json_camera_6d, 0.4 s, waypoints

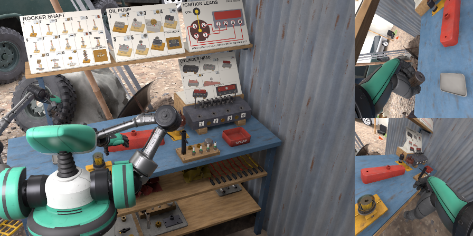R -298 142 1615, -4 64 77, 70 -53 48, 76, tips 15 1 125, 21 92 125, 4 93 125, -13 92 121, -28 92 108. L -654 -24 1807, -26 73 63, -54 43 -72, 30, tips 15 -23 124, 21 -68 125, 4 -69 125, -13 -66 122, -28 -65 109. Base. Camera 1186, 0 -86 -51
{"right": {"position": [-0.298, 0.142, 1.615], "rotation": [-0.714, -0.556, 0.425, 0.699, -0.529, 0.481], "gripper": 0.076, "thumb": [0.015, 0.001, 0.125], "index": [0.021, 0.092, 0.125], "middle": [0.004, 0.093, 0.125], "ring": [-0.013, 0.092, 0.121], "little": [-0.028, 0.092, 0.108]}, "left": {"position": [-0.654, -0.024, 1.807], "rotation": [0.801, 0.530, -0.279, -0.538, 0.431, -0.724], "gripper": 0.030, "thumb": [0.015, -0.023, 0.124], "index": [0.021, -0.068, 0.125], "middle": [0.004, -0.069, 0.125], "ring": [-0.013, -0.066, 0.122], "little": [-0.028, -0.065, 0.109]}, "base": [0.000, 0.000, 0.000]}

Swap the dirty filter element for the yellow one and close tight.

{"right": {"position": [-0.294, 0.142, 1.616], "rotation": [-0.713, -0.558, 0.424, 0.700, -0.526, 0.483], "gripper": 0.076, "thumb": [0.015, 0.001, 0.124], "index": [0.021, 0.092, 0.125], "middle": [0.004, 0.093, 0.125], "ring": [-0.013, 0.092, 0.121], "little": [-0.028, 0.093, 0.107]}, "left": {"position": [-0.650, -0.025, 1.808], "rotation": [0.799, 0.533, -0.278, -0.539, 0.428, -0.726], "gripper": 0.015, "thumb": [0.014, -0.038, 0.121], "index": [0.021, -0.061, 0.123], "middle": [0.004, -0.065, 0.124], "ring": [-0.013, -0.063, 0.121], "little": [-0.028, -0.065, 0.109]}, "base": [0.009, -0.053, -0.039]}
